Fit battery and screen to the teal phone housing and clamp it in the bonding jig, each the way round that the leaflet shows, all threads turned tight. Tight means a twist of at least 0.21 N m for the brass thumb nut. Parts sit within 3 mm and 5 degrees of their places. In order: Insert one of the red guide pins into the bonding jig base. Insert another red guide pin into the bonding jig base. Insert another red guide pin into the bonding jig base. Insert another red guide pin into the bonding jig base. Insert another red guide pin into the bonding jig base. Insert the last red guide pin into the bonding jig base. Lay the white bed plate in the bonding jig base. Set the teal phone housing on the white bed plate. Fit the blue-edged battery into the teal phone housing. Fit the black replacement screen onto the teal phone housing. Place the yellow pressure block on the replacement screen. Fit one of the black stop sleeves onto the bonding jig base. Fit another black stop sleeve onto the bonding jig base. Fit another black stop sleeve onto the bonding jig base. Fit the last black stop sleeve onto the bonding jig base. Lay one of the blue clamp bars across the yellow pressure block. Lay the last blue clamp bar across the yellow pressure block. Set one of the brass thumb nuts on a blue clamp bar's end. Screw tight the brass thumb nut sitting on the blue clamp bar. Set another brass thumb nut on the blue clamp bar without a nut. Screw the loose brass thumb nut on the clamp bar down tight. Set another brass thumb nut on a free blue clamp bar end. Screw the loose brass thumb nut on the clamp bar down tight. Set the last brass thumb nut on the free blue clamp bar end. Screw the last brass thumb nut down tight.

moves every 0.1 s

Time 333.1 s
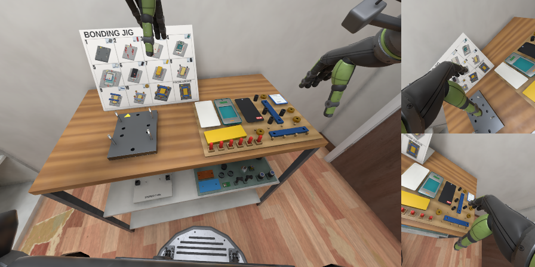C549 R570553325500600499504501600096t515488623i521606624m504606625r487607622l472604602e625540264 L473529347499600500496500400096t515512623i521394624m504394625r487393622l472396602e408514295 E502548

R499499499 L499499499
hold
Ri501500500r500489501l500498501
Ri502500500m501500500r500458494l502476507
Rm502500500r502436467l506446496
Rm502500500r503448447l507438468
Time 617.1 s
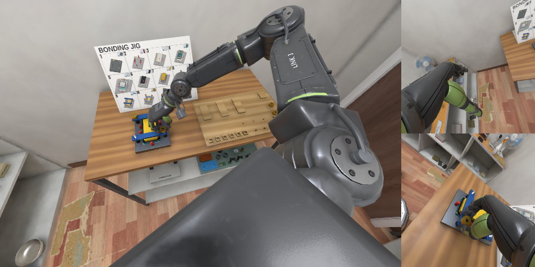C556 R460627340500600501401501483020t515529624i524564625m506564625r490543556l478541551e548541346 L369526253499600500559500419096t515512623i521394624m504394625r487393622l472396602e379531180 E463556

R501500500500520500500t500514497e489477497
R501500500499519500500t500515496e503501500
R501500500500518500500t501515496m500493498
R501500501500519500500e515526503
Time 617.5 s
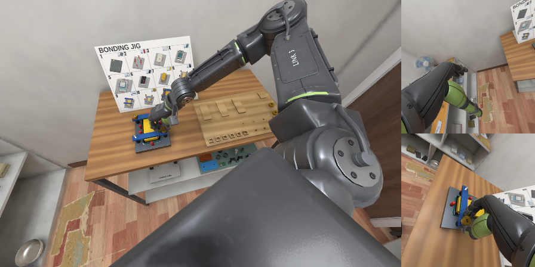C556 R461627339501600500401501510020t514529624i524564625m506564625r490543556l478541551e547538346 L369526253500600500559500419096t515512623i521394624m504394625r487393622l472396602e379531180 E463556

R501500501500519500500
R501500500500524500500e510535501
R501500500500537500500
R501499501500541501500
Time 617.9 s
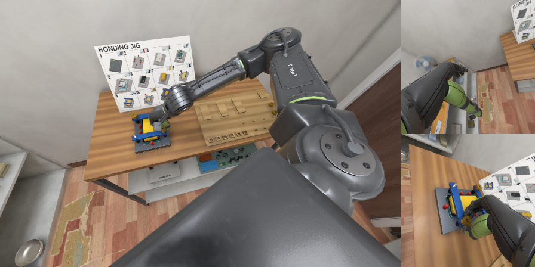C556 R461627339501600500414501551020t514529624i524564625m506564625r490543556l478541551e551551347 L369526253500600499559500419096t515512623i521394624m504394625r487393622l472396602e379531180 E463556

R500499501501526501500
hold
R501499501
hold
Rt502509498i499497499m500496498
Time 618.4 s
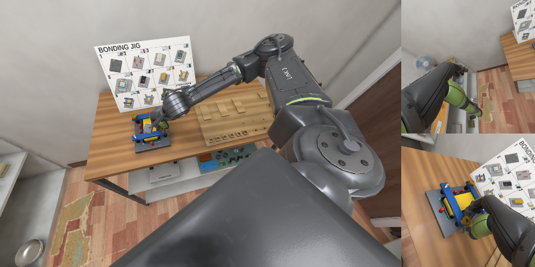C556 R460627339500600501422500563020t514528625i524563625m506563625r490543556l478541551e548554347 L369526253499600500559500419096t515512623i521394624m504394625r487393622l472396602e379531180 E463556

Rt500502500i500499500m500499500
Rt500498500i500502500m500502500
Rt500497500i500504500m500504500
Rt500493499i500509500m500510500r500499501l500499501
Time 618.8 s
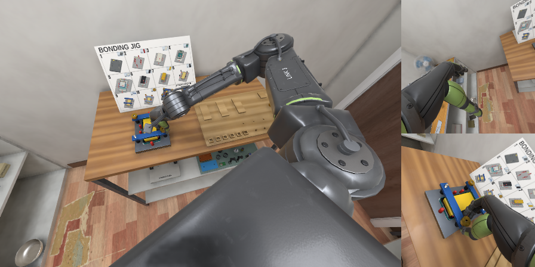C556 R460627340501600501422500563025t514525625i524565625m506565625r490543556l478541551e548554347 L369526253500600499559500419096t515512623i521394624m504394625r487393622l472396602e379531180 E463556

Rt500492499i500509500m500510500r500497503l501497503
Ri500506501m500507500r500498506l500499504
Rt501498500r500499504l500499503
R501499493r500500503l500501504
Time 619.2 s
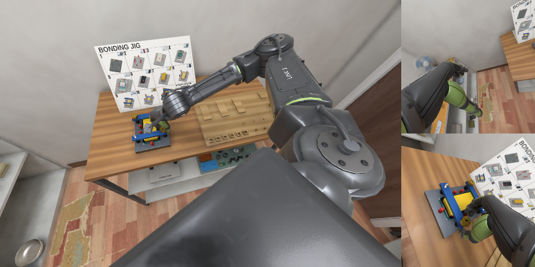C556 R461627339501600501423500563041t515518624i524574626m506575625r490540561l478540555e549554347 L369526253500600499559500419096t515512623i521394624m504394625r487393622l472396602e379531179 E463556

R500499479r500501504l501499504
R502499476
R510499495r500501503l501499503
R518499515i500501500m500497499r500500502
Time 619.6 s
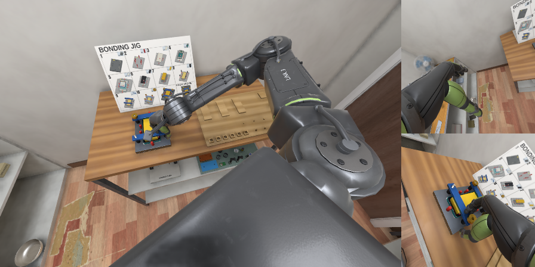C556 R463627334500600501422500563044t515519624i524574626m507581626r490541565l479539559e549555347 L369526253500600500559500419096t515512623i521394624m504394625r487393622l472396602e380531180 E463556

R523500525m499493499
R515500526m499490498r500499501
R492500524i498493499m500495499
R471499512m500501500
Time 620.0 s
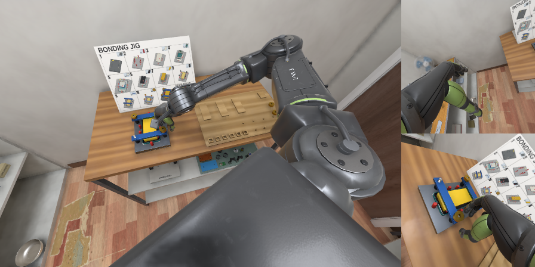C556 R464627344500600500422500563040t515519624i524575626m506572625r490540566l479539560e553554346 L369525253499600499559500419096t515512623i521394624m504394625r487393622l472396602e379531180 E463556

R464499488e459500504
R476499470
R501498464500500501500t507507500i500501500
R522499476t505507500
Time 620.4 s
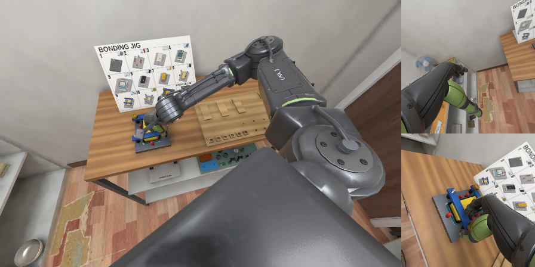C556 R458627333501600500422501563041t515518624i524574625m506574625r490540566l479539560e543555347 L369526253500600499559500419096t515512623i521394624m504394625r487393622l472396602e380531180 E463556

R528499499t501502500
R525500517
R524501527m499496499e529492497
R514501526m499491499
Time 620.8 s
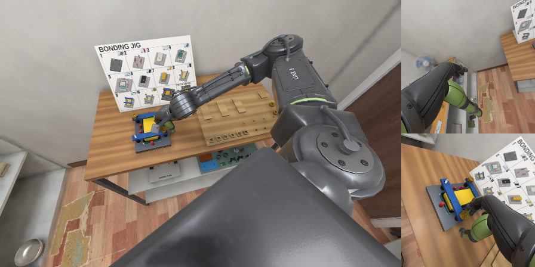C556 R467626340500600501422500563043t516520624i525580625m506576625r490540566l479539560e554554346 L369525253500600499559500419096t515512623i521394624m504394625r487393622l472396602e380530180 E463556

R491500523i498492500
R470498511i499496500m500499500
R464498487i500499500
R477499469m500501500
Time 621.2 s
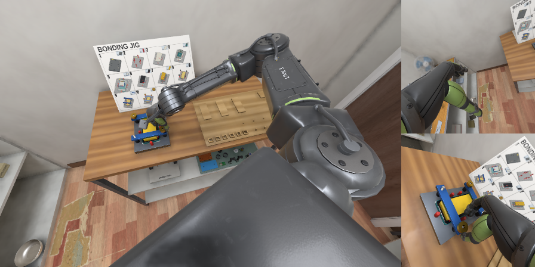C557 R456627340501600500422501563048t508511624i524574625m506574625r490540566l479539560e545554347 L369525253499600499559500419096t515512623i521394624m504394625r487393622l472396602e379531180 E463556

R501498464e491503500
R522499477t505507500e512501499
R528499499t501502500e524498498
R525500517e527497497
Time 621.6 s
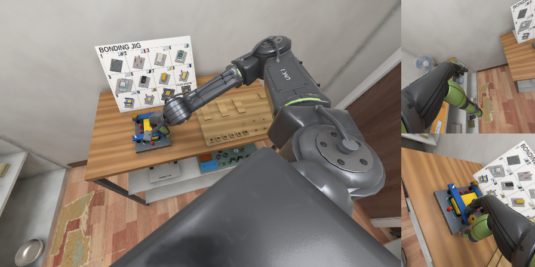C556 R462627335500600501422500563043t516520624i524574625m508581626r490540566l479539560e548555347 L369526253500600500559500419096t515512623i521394624m504394625r487393622l472396602e380531180 E463556

R524501527t499499500e527496496
R515501526m498491498e517497497
R492501523e491498501
R470498511i499496500m500499500e468499504
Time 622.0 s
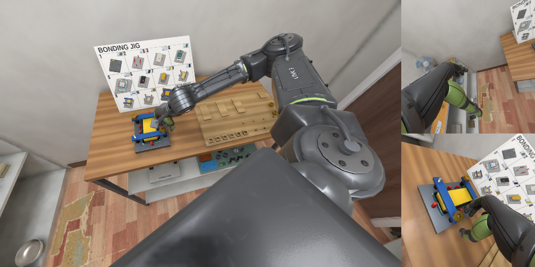C557 R462627344501600500423500563040t515519624i524574625m506573625r490540566l479539560e553553346 L369525253499600499559500419096t515512623i521394624m504394625r487393622l472396602e378531179 E463556

R464499487i500499500m500501501e461502504
R477499470
R501498464t508507500i500501500
R522499476t505507500
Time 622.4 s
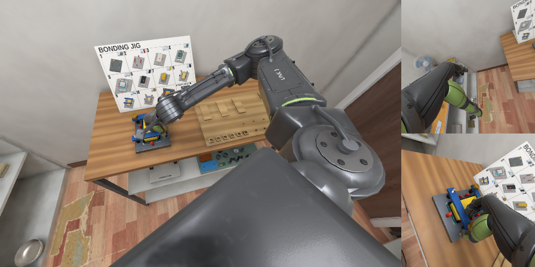C556 R458627333501600500422501563041t515519624i524574625m506574626r490540566l479539560e543555347 L369526253500600499559500419096t515512623i521394624m504394625r487393622l472396602e380531180 E463556

R528499499t501502500
R525500517
R524501526e528492497
R514501526m499491498
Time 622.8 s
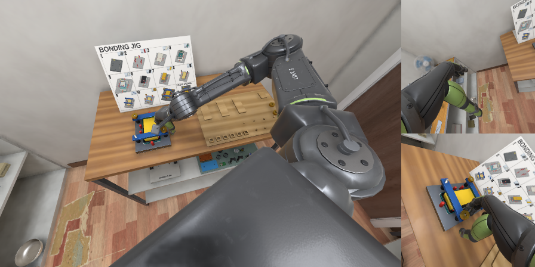C556 R467627340500600501422500563043t515520624i525580626m506576626r490540566l479539560e554554346 L369526253500600499559500419096t515512623i521394624m504394625r487393622l472396602e380531180 E463556

R491500523i498492500
R470499511i499496500m500499500
R464499487i500499500m500501500
R477499470
